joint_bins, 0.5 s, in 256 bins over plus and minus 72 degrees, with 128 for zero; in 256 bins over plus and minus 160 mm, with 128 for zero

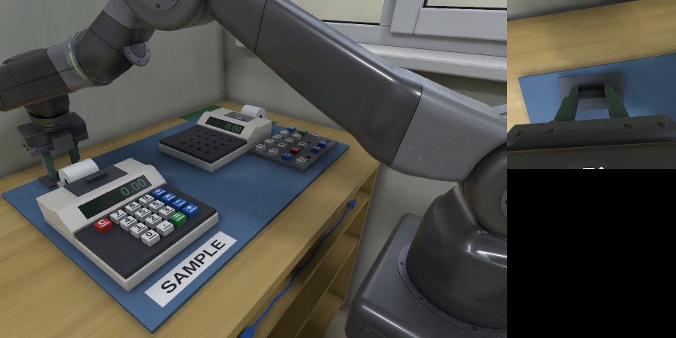R joints -22 72 34 -7 61 26, 814 213 31, 24 -1 -97, -3 -100 1, 39. Torso joints 414. Base. Camera 113 409 377, 54 -68 -50, -78 -62 1

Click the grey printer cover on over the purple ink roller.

129 125 129 128 131 130 1 128 128 128 128
